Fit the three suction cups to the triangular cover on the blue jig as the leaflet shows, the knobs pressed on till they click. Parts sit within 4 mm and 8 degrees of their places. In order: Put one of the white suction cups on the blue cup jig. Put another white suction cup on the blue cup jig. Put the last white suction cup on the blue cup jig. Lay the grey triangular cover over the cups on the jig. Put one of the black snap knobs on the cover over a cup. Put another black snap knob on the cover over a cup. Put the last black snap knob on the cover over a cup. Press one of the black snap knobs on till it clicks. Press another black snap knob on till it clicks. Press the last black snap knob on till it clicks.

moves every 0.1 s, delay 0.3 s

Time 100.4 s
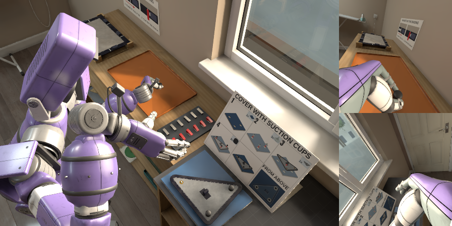C549 R495654368545559567569525432096t515488623i521606624m504606625r487607622e451670298 L480774526562567542556500417009t516470624i515438625m507455563r490457556e395764470

L512500457499520500500
L511500455499520500500i500504499m500500502r500501501e488498504
L511500455500520499500r500500501e489497507
L510501455500520500500r500500501e491497506
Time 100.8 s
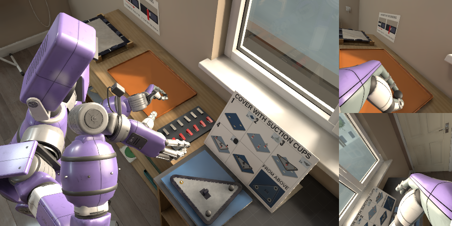C549 R495654368545559567569525432096t515488623i521606624m504606625r487607622e450670298 L487774507571567522530500405009t516470624i516438625m507456564r490457557e388764468

L509500455500521500500t500496499e494497506
L508500455500521500500t500495499i501506499e496497507
L508500454499521500500t500494498i501507498e498498508
L508500453499520500500t501492498i501508498m500500499r500500499e502498508
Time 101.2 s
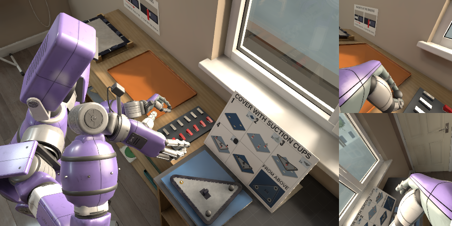C549 R495654368545559567569525432096t515488623i521606624m504606625r487607622e451670298 L492774487574567501501500400009t516470624i515437625m507456566r490458558e384763469

L508500452500520500500t501491498i501509497m500499498r500499498e504499508
L507500452500521500500t501490497i501510497e507499508
L506500454499520500500t501491498i501508498m500499498r500499498e509499508
L506499453499521500500t501490497i501509497e512500508
